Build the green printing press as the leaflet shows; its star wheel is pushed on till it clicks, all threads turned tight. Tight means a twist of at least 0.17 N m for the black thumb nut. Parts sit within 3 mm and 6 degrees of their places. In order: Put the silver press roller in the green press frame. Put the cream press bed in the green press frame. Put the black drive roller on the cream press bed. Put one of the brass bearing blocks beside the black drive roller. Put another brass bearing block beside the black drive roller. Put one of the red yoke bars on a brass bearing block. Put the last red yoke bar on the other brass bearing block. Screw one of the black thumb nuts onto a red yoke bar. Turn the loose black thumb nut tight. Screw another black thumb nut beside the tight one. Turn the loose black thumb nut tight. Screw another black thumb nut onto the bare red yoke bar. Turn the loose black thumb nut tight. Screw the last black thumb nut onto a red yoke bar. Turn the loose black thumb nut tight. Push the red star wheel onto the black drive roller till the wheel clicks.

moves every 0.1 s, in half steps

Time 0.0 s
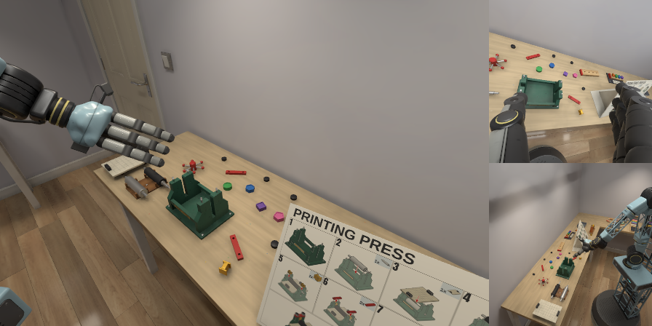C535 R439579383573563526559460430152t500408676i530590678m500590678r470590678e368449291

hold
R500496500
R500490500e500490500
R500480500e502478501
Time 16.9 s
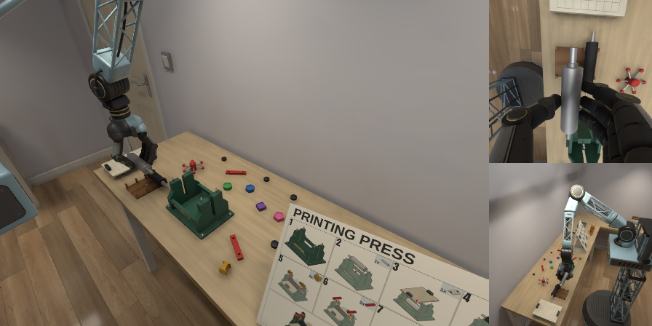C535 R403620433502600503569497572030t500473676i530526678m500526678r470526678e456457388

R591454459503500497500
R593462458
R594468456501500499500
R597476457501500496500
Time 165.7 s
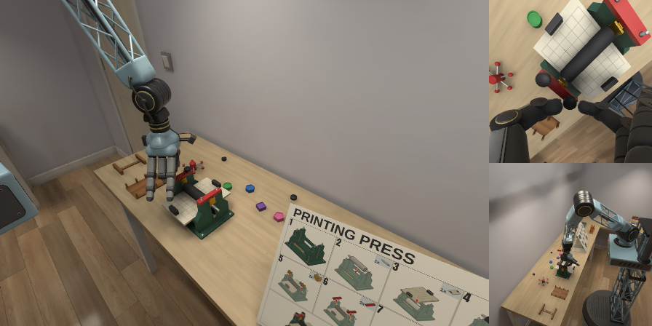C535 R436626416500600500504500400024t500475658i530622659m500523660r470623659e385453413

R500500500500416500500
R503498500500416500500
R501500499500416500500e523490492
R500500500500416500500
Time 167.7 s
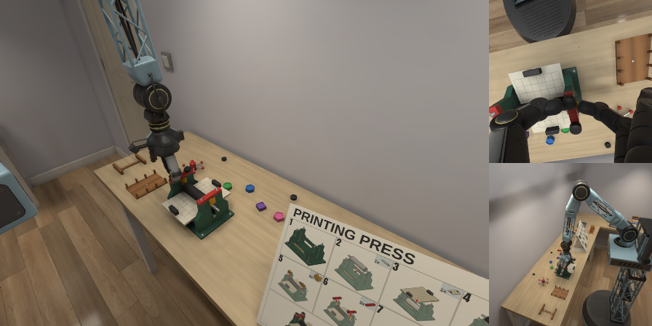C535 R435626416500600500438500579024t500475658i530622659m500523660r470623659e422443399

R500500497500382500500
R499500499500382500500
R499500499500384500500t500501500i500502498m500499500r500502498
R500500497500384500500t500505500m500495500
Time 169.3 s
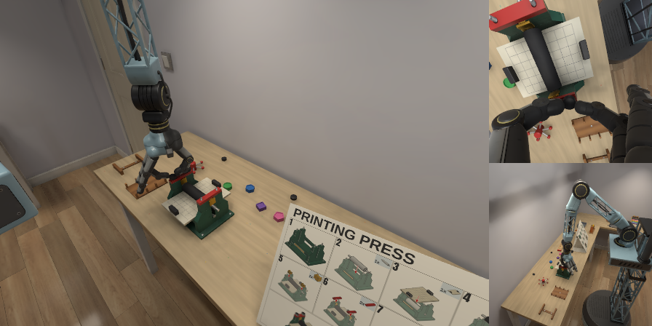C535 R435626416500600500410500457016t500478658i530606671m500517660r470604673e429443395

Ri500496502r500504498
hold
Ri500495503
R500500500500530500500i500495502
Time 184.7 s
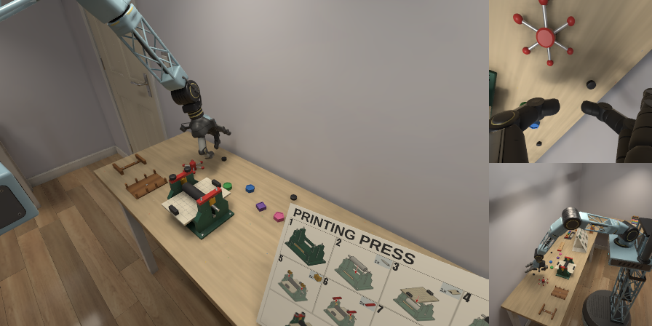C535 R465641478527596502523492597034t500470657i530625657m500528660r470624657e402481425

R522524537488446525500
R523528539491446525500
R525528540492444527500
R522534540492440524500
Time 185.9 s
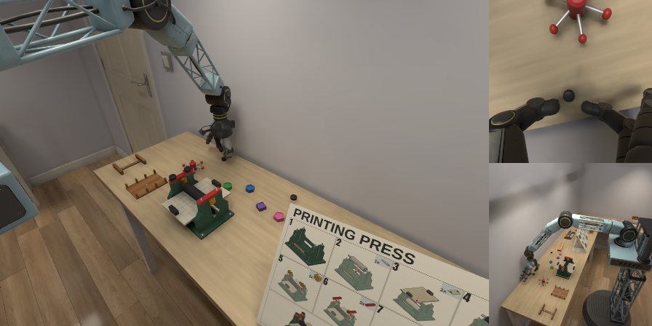C535 R472653493500600500453500588034t500470657i530624657m500528660r470624657e440502417

R499518496
R499528496
R501528499t500502500m500498500
R499520499t500506500m500495500
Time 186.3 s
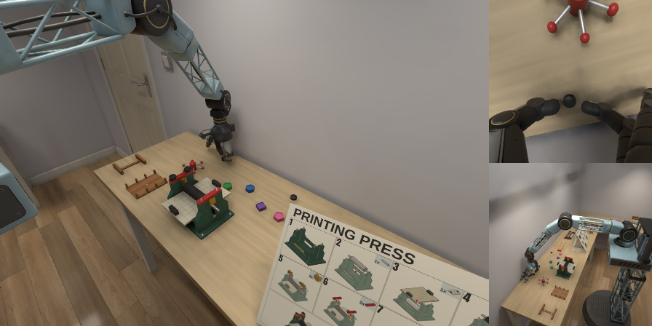C535 R472658492500600499453500588034t500471657i530625657m500528660r470624657e441506418

R500510500t500509500m500491500
Rt500511500m500489500
Rt500499500m500499499
R500500500t500500499i500498502m500497498r500496503
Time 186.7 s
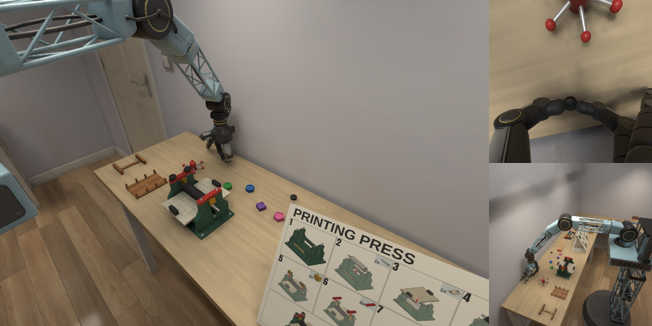C535 R472659492500600500453500588018t500478658i530625657m500520661r470624657e441507418

Ri500495504r500493506
Rt500502499i500494505m500495498r500493506
Rt500502499i500495505m500496499r500493506
Rt500503499i500493505r500493505
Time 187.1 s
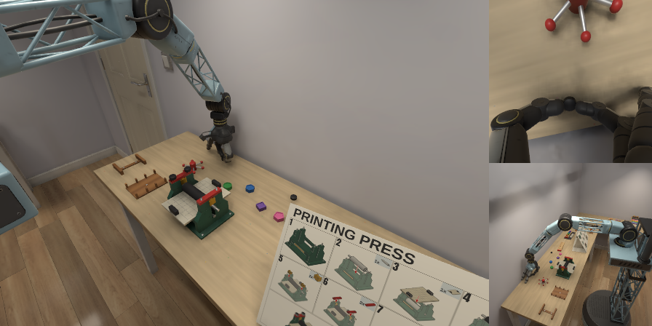C535 R472659492500600500453500588017t500477657i530619662m500518659r470617663e441507418

Ri500495503r500496503
R500496500i500499501
R500472497500494500500r500498501
R500444494500486500500t500503499m500496499
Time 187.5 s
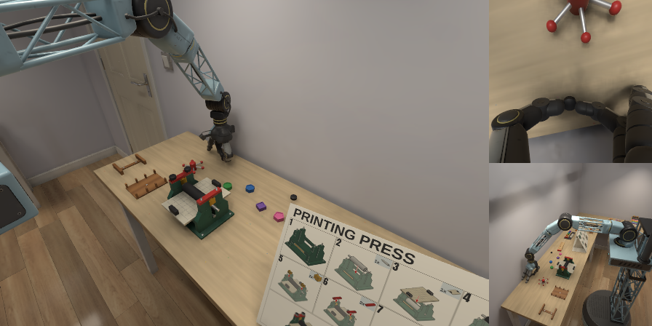C535 R472657492500600500451500587016t500478657i530614666m500517659r470613667e441505418

R500418483501472501500t500504499i500502498m500495498r500497502
R501408469500460500500i500499501m500494498r500495503
R504408449500454500500t500505498i500497502m500493497r500493504
R501416435499450501500i500494504m500492497r500493504
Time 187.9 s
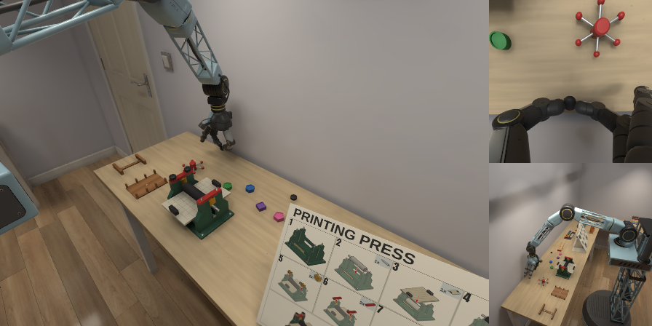C535 R472639486500600501430500572016t500478658i530615665m500517659r470607670e444485411

R501428421499448501500t500506497m500491496r500493504
R500438414499446501500t500507497i500493504m500490496r500493504
R502448407499444501500i500493505r500493503
R503454402499444501500i500492505r500495502
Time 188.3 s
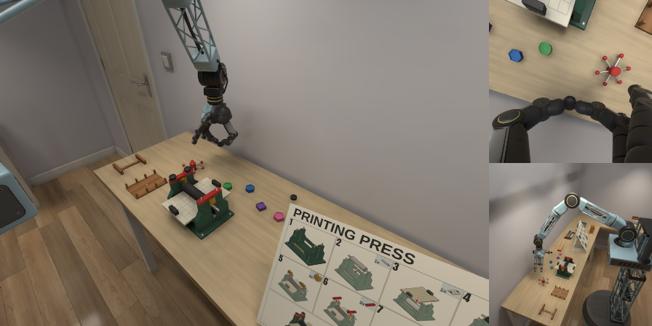C535 R472625468500600501408500538015t500479658i530607670m500517660r470599674e450465398

R502462398499442501500
R501468397499442501500i500499500m500490495r500498501
R500474397497442500500i500499500
R502476395497444500500
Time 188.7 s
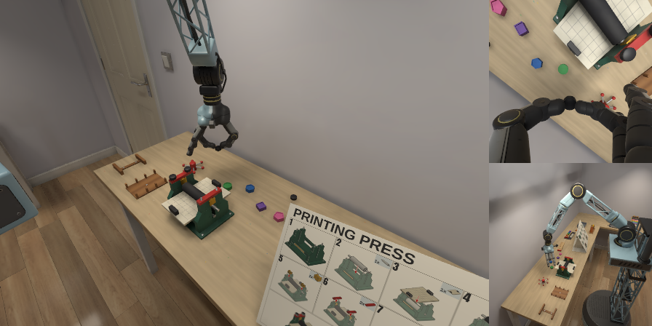C535 R472618449500600501400500502015t500479658i530602673m500517660r470596675e456452384

R503482394499444501500i500496502
R502484393499446501500
R502490393499448501500
R499494395499450501500i500497501
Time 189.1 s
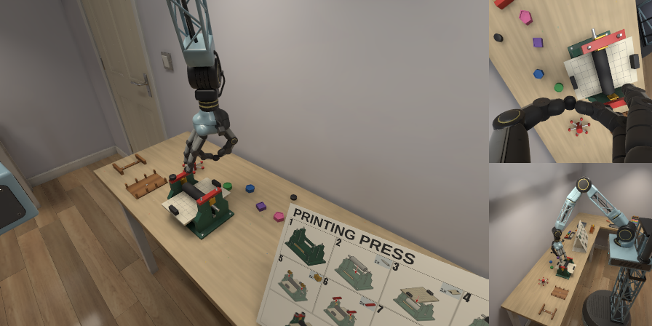C535 R473614423500600500410501457015t500479658i530599675m500517660r470595676e462444369

R502502395499452501500
R502512401499456501500e516486456
R500530428499468501500i500498501
R499542459499480501500
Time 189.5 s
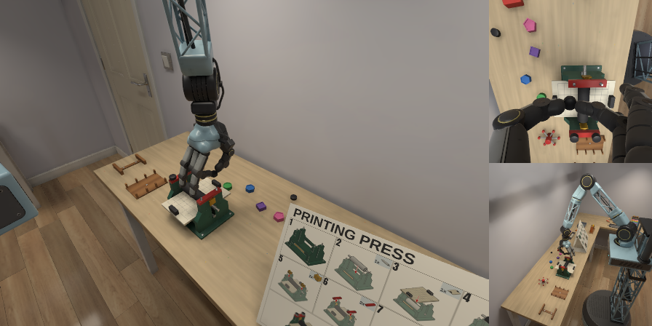C535 R473617403500600500428500430015t500479658i530596676m500517660r470595676e466441360

R500532486
R501512496
hold
hold
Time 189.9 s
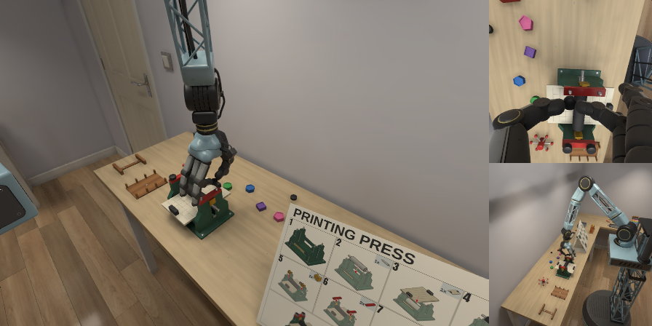C535 R473621401499600500431500428015t500479658i530595677m500517660r470595676e467444361

hold
hold
hold
R501500501
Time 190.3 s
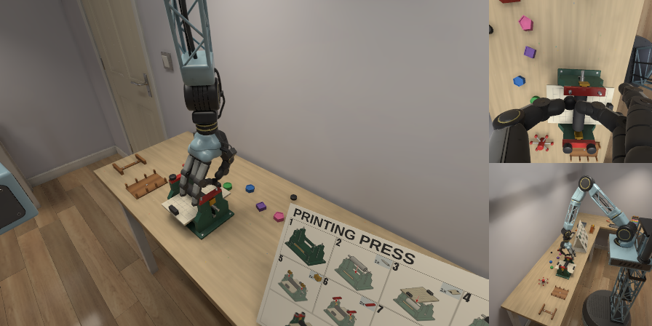C535 R473621401499600500431499428015t500479658i530595677m500517660r470595676e467444361

hold
hold
hold
R501500499
R501504496
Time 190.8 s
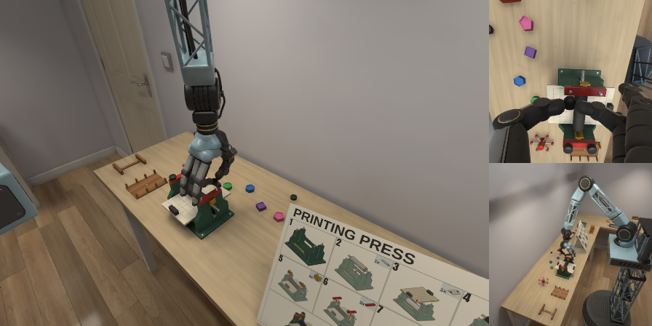C535 R474621402499600500431499428015t500479658i530595677m500517660r470595676e467444361

R504506493501500499500
R504508493
R504506493
R504508496
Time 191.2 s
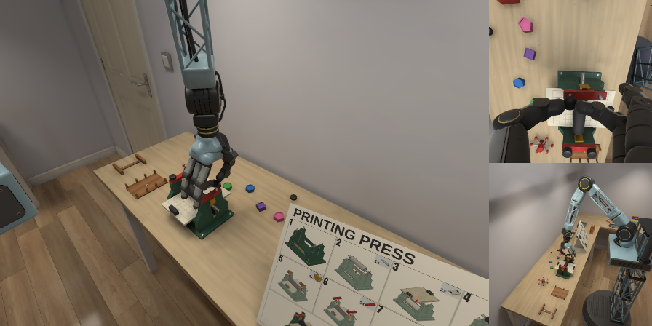C535 R474623400500600500431500428015t500479658i530595677m500517660r470595676e468445362

R503508497
R500508500
R500506500
R500506500
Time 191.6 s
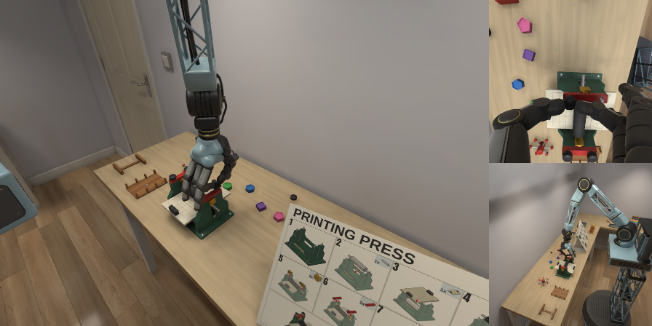C535 R475624400500600500431500428015t500479658i530595677m500518660r470595676e468446363

R500508500
R499508501
hold
R500500500
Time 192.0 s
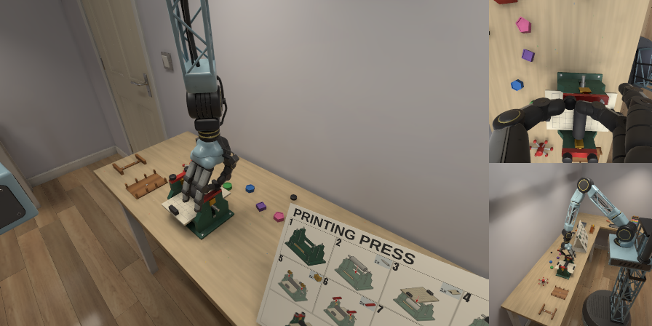C535 R475626400500600500430500428015t500479658i530595677m500518660r470595676e468447364

hold
hold
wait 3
R499500501500548500500
R499502501500598500500
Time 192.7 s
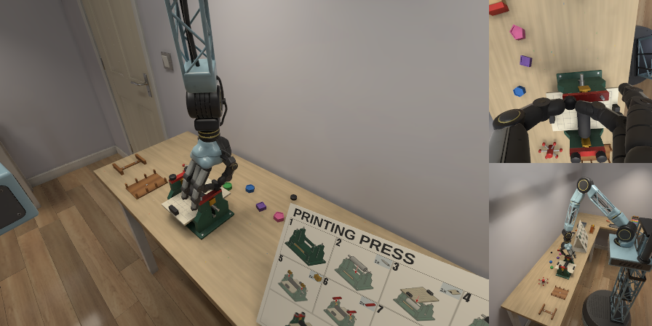C535 R475626400500600500415500447015t500479658i530595677m500518660r470595676e467446365

R499502501500618500500
R500502503500618500500
R500502503500618500500
R500502503500620500500
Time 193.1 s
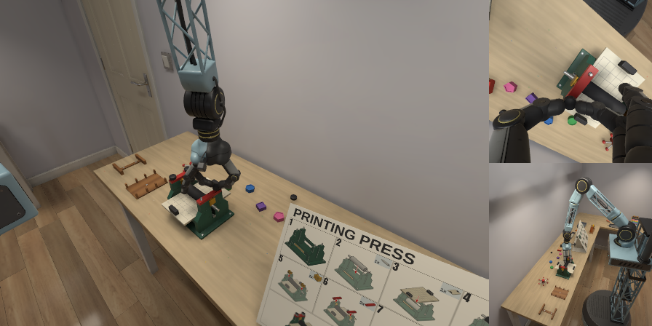C535 R475626400500600501405500531015t500479658i530595677m500518660r470595676e460445372

R500502503500620500500
R500502503500618500500
R500502503500618500500t500506497m500489494
R501502501500618500500
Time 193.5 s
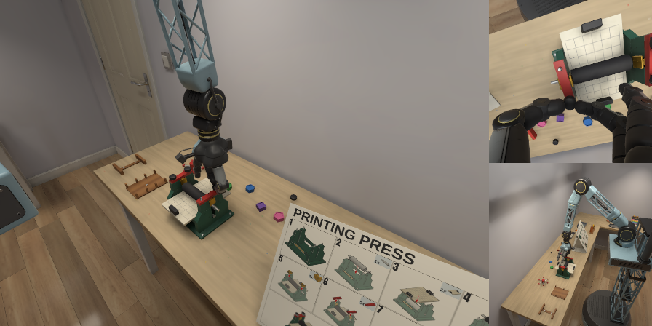C535 R475626400500600500464500593015t500479658i530595677m500517660r470595676e455445378

R501502501500620500500
R501502501500620500500e473502529
R501500501500618500500
R501500501500618500500
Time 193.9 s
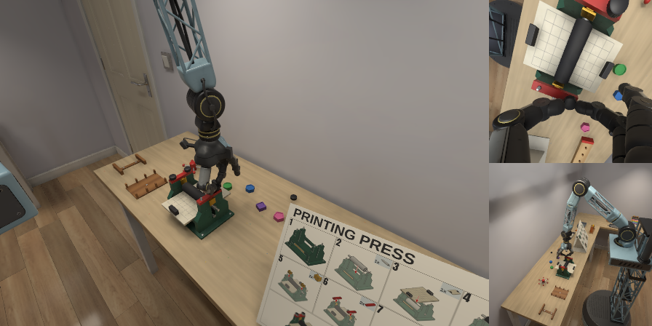C535 R475626400500600500549500587015t500479658i530595677m500517660r470595676e449445383

R501502501500618500500
R503502500501618499500e468506531
R501500501501618499500
R500500500500618500500
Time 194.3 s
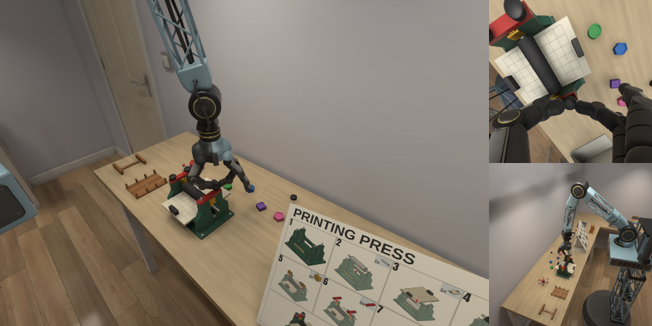C535 R475626400500600501599500517015t500479658i530595677m500517660r470595676e443446389

R500502500500616500500
R500500500500612500500
R500500500500606500500
R500500500500602500500
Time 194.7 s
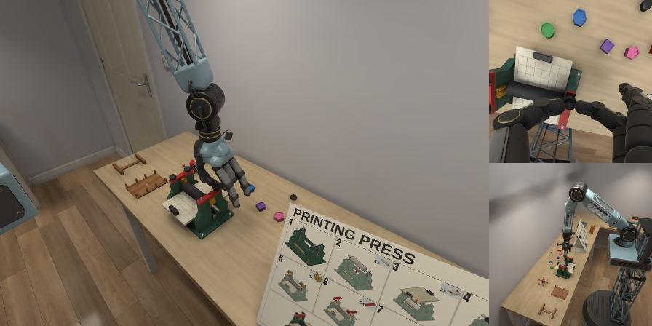C535 R475626400499600501579501439015t500479658i530595677m500517660r470595676e434449397

R500500500499598499500e450520540
R500500500499594499500
R501500501499590499500
R501500501500588500500e460520530
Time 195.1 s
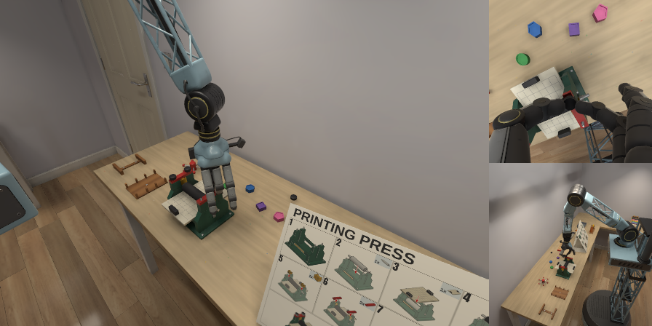C535 R475626400500600500522500402015t500479658i530595677m500518660r470595676e425452404

R501500501500588500500
R500500503500586500500
R500500503500586500500
R500500500500584500500e470520523
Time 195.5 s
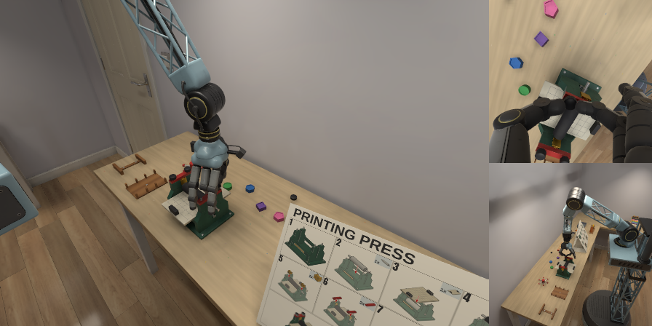C535 R475626400500600501458501409015t500479658i530595677m500518660r470595676e419456409

R499500501500584500500
R500500503500584500500
R500500503500584500500
R500500503500584500500e474518516
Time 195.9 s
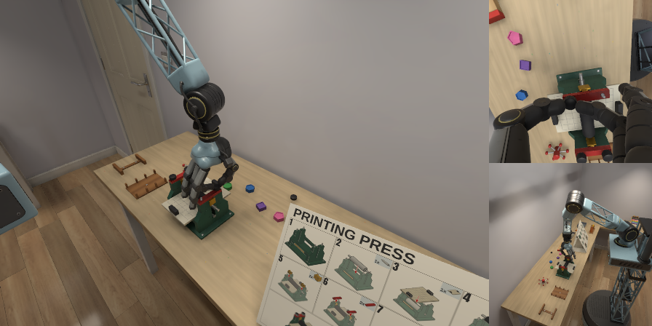C535 R475626400500600500413501451015t500479658i530595677m500518660r470595676e413460413

R500500503500584500500
R500500503500582500500t500504498m500490495
R500500503500560500500t500502499m500496498
R500500503500532500500t500499500m500501500
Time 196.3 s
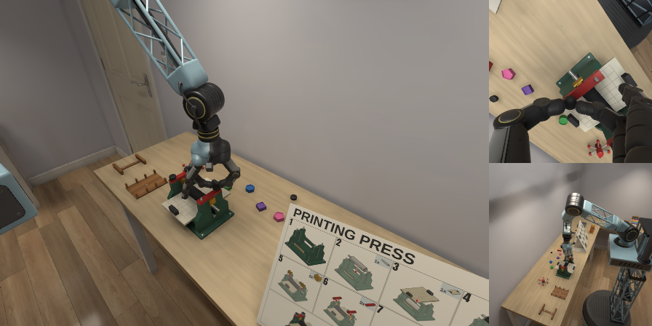C535 R475626400501600500400501501015t500479658i530595677m500518660r470595676e410462415

R500500503500512500500
hold
Rt500498500m500502500
Rt500496500i500510495m500504500r500510495
Ri500517491r500519489
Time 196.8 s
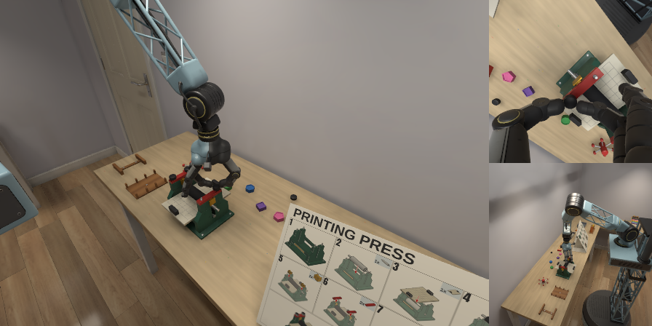C535 R475626400501600500400501503019t500477658i530596676m500520660r470597675e409462415

Ri500521487r500520488
Ri500519487r500518488
R500500497r500513491
Ri500508493r500508494e497506503
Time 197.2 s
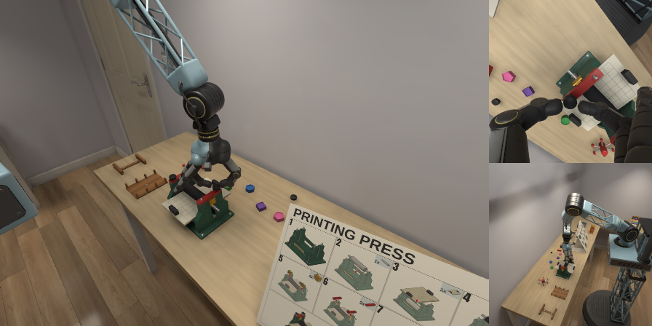C535 R475626400501600500400501503024t500475658i530621661m500523660r470620661e409462415

Rr500504496
Ri500503497
Ri500505496r500501499
R500500500500488500500
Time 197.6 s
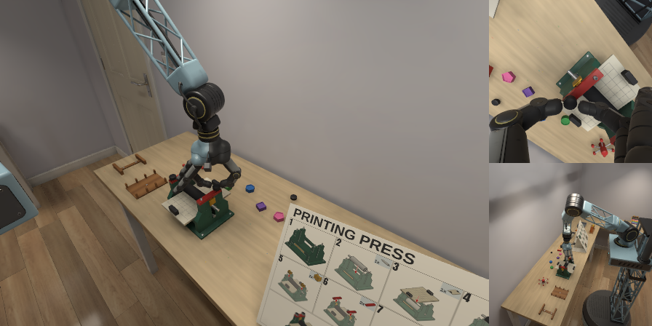C535 R475626400501600500400501503024t500475658i530621660m500523660r470624657e409463416

R500500500500456500500
R500500500500428500500i500501499
R500500497500418500500e516488490
R500500497500416500500
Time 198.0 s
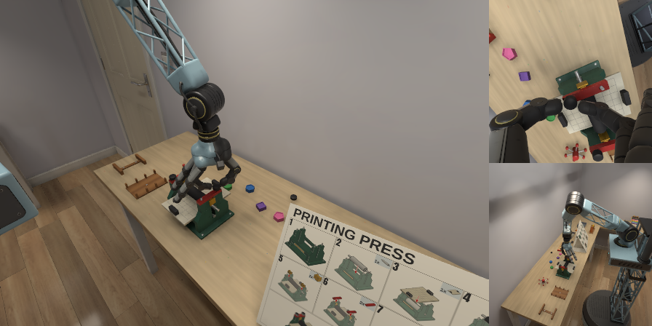C535 R475626400501600501409501460024t500475658i530625657m500523660r470625657e412461414

R500500500500416500500
R501498499500416500500
R501498499500414500500
R500498500499414499500
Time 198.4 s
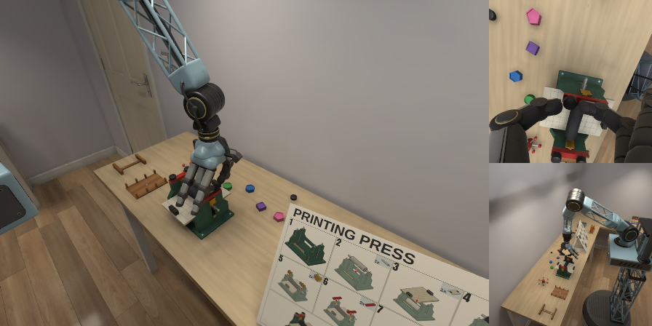C535 R475626400500600501450501413024t500475658i530625657m500523660r470624657e417457410

R500498500499416499500e519488485
R501498499500416500500
R501500499500414500500
R501500499500414500500
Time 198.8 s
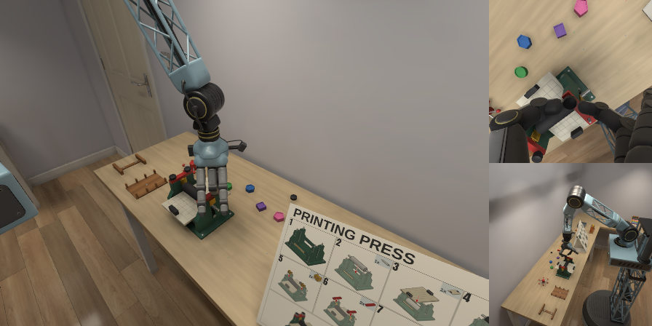C535 R475626400501600501512501401024t500475658i530625657m500523660r470624657e422454406

R500498500500412500500
R500498500500410500500e530486477
R500500500500406500500
R501500501500404500500
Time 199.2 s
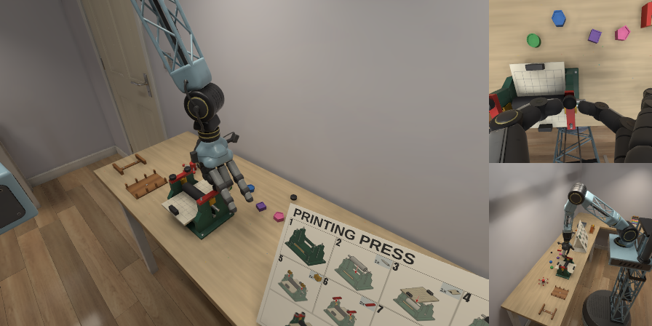C535 R475626400500600501572500430024t500475658i530625657m500523660r470624657e429450401

R503500500500400500500
R500500500499396501500
R499500501500392500500
R500498503500388500500
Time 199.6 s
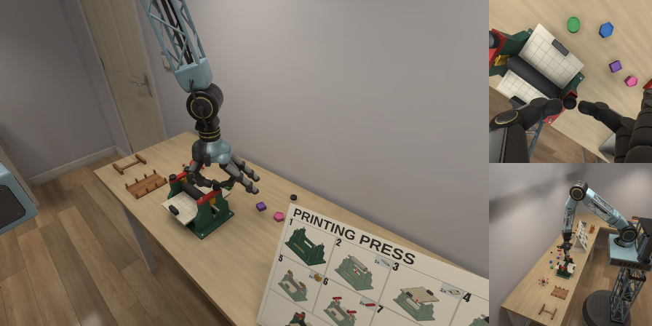C535 R475626400500600501600500501024t500475658i530625657m500523660r470624657e439447393

R503498500500386500500
R500500500500386500500
R499500501500386500500
R499500501500386500500
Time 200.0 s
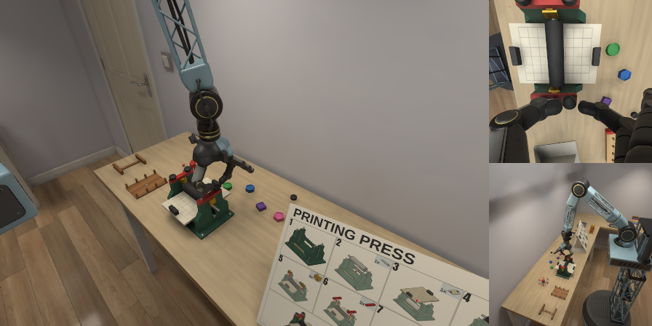C535 R475626400500600501565499576024t500475658i530625657m500523660r470624657e447445386

R499500501500386500500
R497500500499386501500
R499500499499386501500
R499500499500386500500
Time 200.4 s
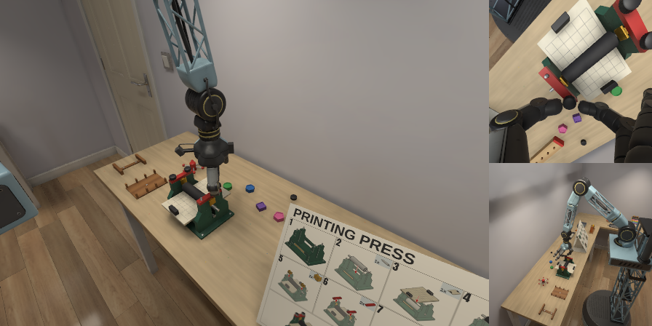C535 R475626401500600500484500599024t500475658i530625657m500523660r470624657e452445380

R499500499500386500500
R499500499500386500500e517500481
R499500499500386500500
R499500499500386500500
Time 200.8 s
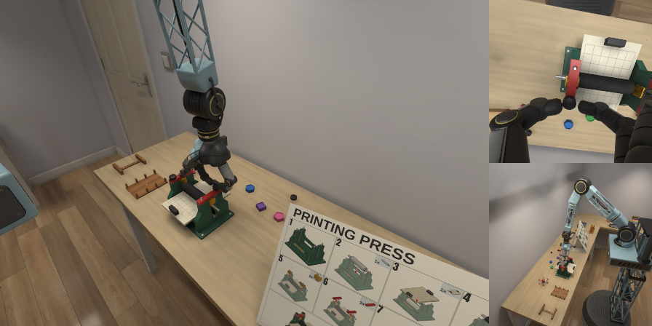C535 R474626400500600500421500561024t500475658i530625657m500523660r470624657e457445376

R499500499500386500500
R500500497500386500500t500503500m500497500
R501500499500388500500t500505500m500495500
R501500499500402500500t500505500m500495500e526506475
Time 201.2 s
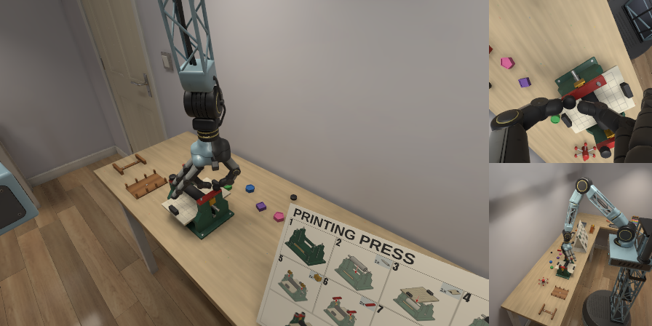C535 R474626400500600500402500480022t500476658i530625657m500521660r470624657e462445370

R501500499500444500500t500504500m500495500
R499500499500482500500t500500499m500499499
R497500500t500502498i500497503m500495497r500496503
Rt500504497i500493506m500492495r500493506
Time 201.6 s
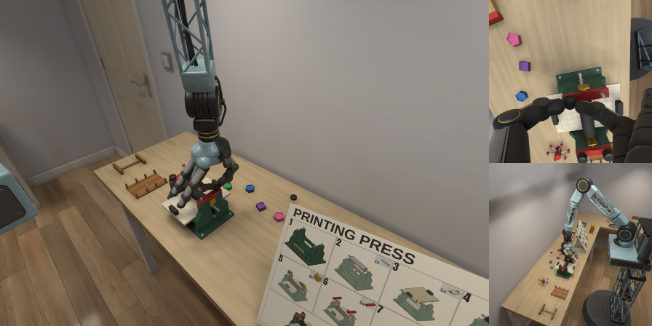C535 R475626400501600500416501446016t500478658i530624657m500517660r470624658e464446368

R499498501500516500500t500506496i500493506m500490494r500493506
R499498501500558500500i500492506r500492506
R499498501500598500500t500508496i500492506m500488494r500492506
R499498501500614500500i500492506r500492506
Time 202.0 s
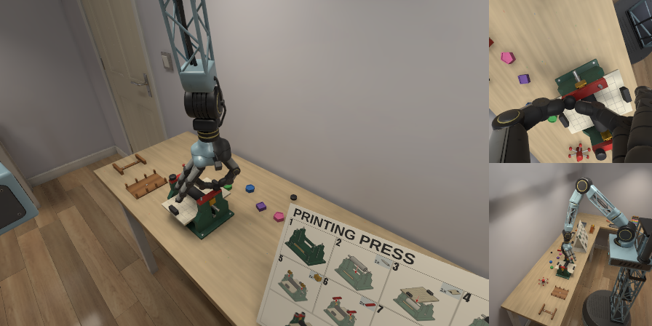C535 R475626400500600500402500483015t500478658i530615665m500517660r470614665e461445371

R499498501500618500500i500492505r500492505
R499498501500618500500i500492505r500492505
R499498501500616500500i500493504r500492505
R499498501500614500500i500493504r500492504
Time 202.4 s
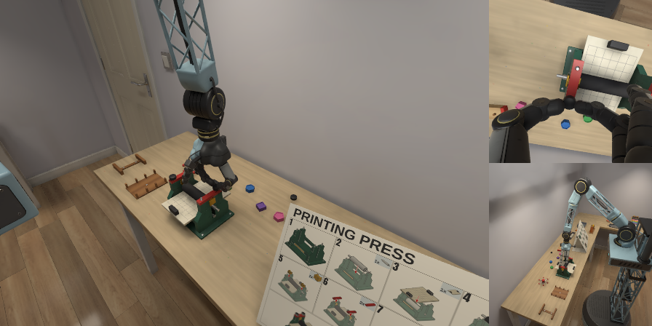C535 R475626400500600500424500565015t500478658i530605671m500517660r470605672e456445376

R500500500500614500500e474500525
R500500500500616500500i500495502r500496502
R500498500500616500500i500496502r500495502
R500500500500616500500
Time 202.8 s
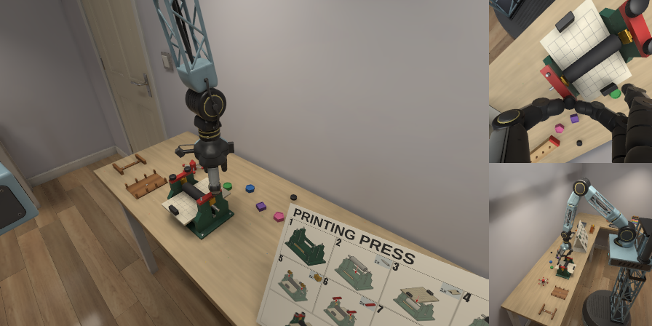C535 R475626400500600500499500600015t500478658i530599675m500517660r470598675e451445381

R500500500501616499500i500496502
R500500500501616499500
R500500500500614500500e467504532
R500500500500614500500
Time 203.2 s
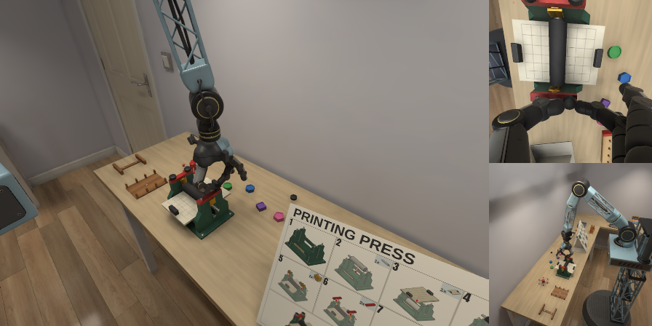C535 R475626400500600500576500565015t500478658i530595676m500517660r470595676e446446387

R500500500500616500500
R500500500500616500500
R500498500500614500500e451512542
R499498499500610500500
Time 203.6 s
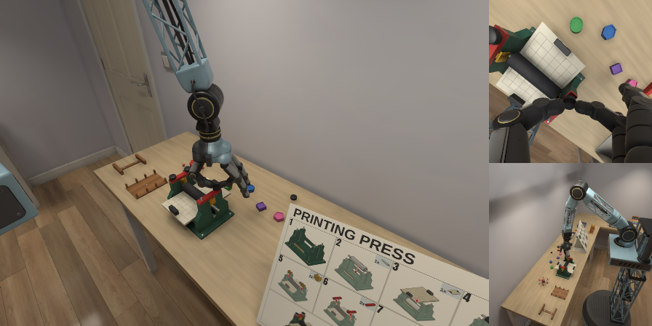C535 R475626400500600501599500485015t500478658i530595676m500517660r470595676e437448394

R499498499500606500500
R500500500500598500500
R499500501499594499500
R499498501499592499500e450520537
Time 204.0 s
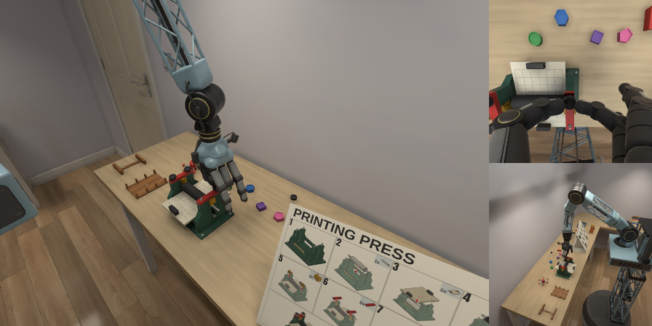C535 R475626400500600501561501421015t500479658i530595676m500517660r470595676e429451402

R499498501500590500500
R500498500500588500500
R500498500500586500500e463520528
R500498500500586500500
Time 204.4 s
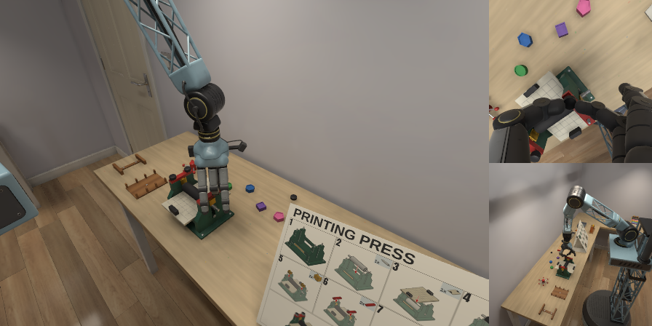C535 R475626400500600501499501400015t500479658i530595676m500517661r470595676e420455408

R499500501500586500500
R499500501500584500500
R499498501500584500500e471516519
R499498501500584500500
